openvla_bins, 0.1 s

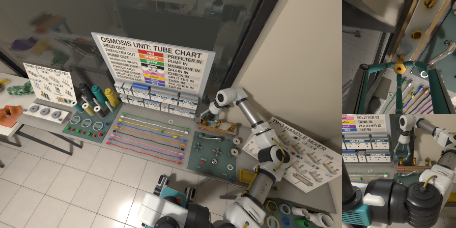R 255 32 1000, -14 44 89, -36 81 -46, 30, tips 0 -20 199, 20 11 199, -18 11 199. Base. Camera 971, 0 -51 -86

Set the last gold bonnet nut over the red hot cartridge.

128 128 129 128 128 128 22 128 128 128 128 128 128 128 128 128 128 128 128
